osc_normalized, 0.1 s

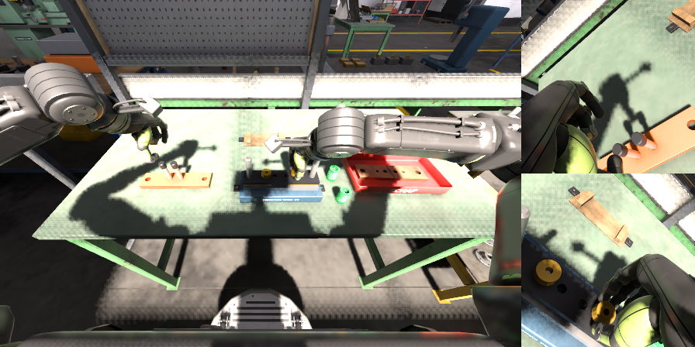R 433 -97 83, 0 0 -100, 99 11 0, 21, tips 15 27 124, 21 63 125, 4 63 126, -12 56 122, -28 58 110. L 459 269 131, 0 0 -100, -100 -2 0, 31, tips 16 -16 107, 16 -79 108, 6 -43 74, -10 -41 66, -22 -39 60. Base. Head 0 48. Camera 101 1 439, 67 0 -74, 0 -100 0

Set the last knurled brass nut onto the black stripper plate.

[0.000, 0.000, 0.000, 0.000, 0.000, 0.000, 0.48, 0.002, -0.014, 0.000, 0.001, 0.018, 0.001, -0.001, 0.018, 0.000, 0.000, 0.016, 0.000, 0.000, 0.016, 0.000, 0.000, 0.000, 0.000, 0.000, 0.000, 0.000, 0.36, 0.000, 0.000, 0.000, 0.000, 0.000, 0.000, 0.000, 0.000, 0.000, 0.000, 0.000, 0.000, 0.000, 0.000, 0.000, 0.000, 0.000, 0.000, 0.000, 0.000]
